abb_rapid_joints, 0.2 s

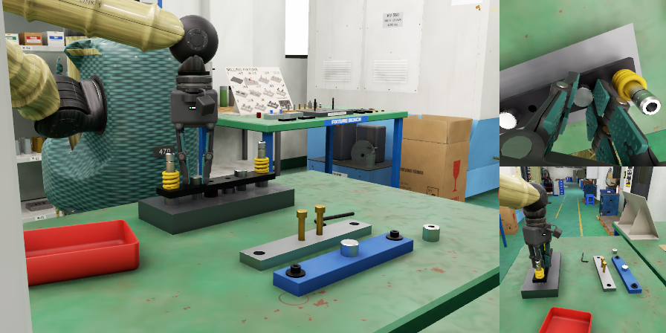R joints 131 42 60 123 -65 -75 -79, 586 -124 936, 1 0 -100, -53 -85 0, 21. Torso joints 477. Base. Camera 1379 -571 1125, -80 57 -19, 58 81 0
MoveAbsJ [131.1,42.4,59.8,123.0,-65.3,-74.9,-78.9], vmax, fine, tool0;
g_MoveTo 21.3;
Set_torso [477.2];
Set_base [0.0,0.0,0.0];

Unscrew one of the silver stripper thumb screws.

MoveAbsJ [128.1,43.3,63.5,122.9,-66.6,-77.6,-103.7], vmax, fine, tool0;
g_MoveTo 0.0;
Set_torso [475.7];
Set_base [0.0,0.1,0.0];
